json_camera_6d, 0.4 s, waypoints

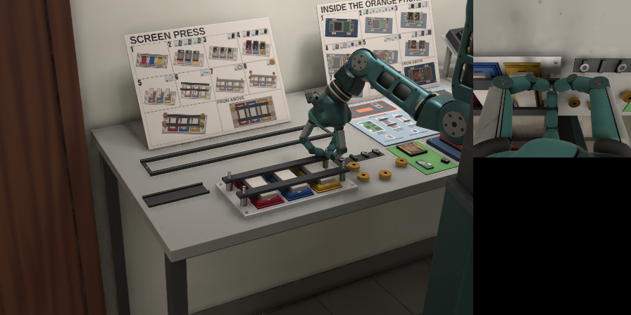R 216 -2 1508, 0 88 47, 100 3 -6, 10, tips 0 -14 136, 11 6 136, -11 6 136. Base. Camera 1596, 1 -89 -46
{"arm": {"position": [0.216, -0.002, 1.508], "rotation": [0.067, -0.465, 0.883, 0.998, 0.035, -0.057], "gripper": 0.010, "thumb": [0.000, -0.014, 0.136], "index": [0.011, 0.006, 0.136], "middle": [-0.011, 0.006, 0.136]}, "base": [0.000, 0.000, 0.000]}

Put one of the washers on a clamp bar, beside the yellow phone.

{"arm": {"position": [0.216, -0.002, 1.508], "rotation": [0.067, -0.465, 0.883, 0.998, 0.034, -0.057], "gripper": 0.012, "thumb": [0.000, -0.016, 0.136], "index": [0.012, 0.007, 0.136], "middle": [-0.012, 0.007, 0.136]}, "base": [0.000, 0.000, 0.000]}
